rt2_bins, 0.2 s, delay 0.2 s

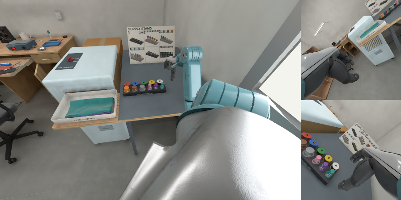R 318 -631 153, 16 -14 -98, 72 -66 22, 83, tips 15 -2 124, 21 96 125, 4 96 125. L 418 218 147, 20 -14 -97, -80 55 -25, 32, tips 15 -23 124, 21 -70 125, 4 -70 125. Base. Head -59 46. Camera 110 -69 524, 36 -60 -72, -86 -51 0

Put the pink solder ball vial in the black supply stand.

0 113 121 130 125 124 124 34 128 128 128 128 128 128 128 128 128 128 128 128 128 128 128 171 128 128 128 128 128 128 128 128 128 128 128 128 128 128
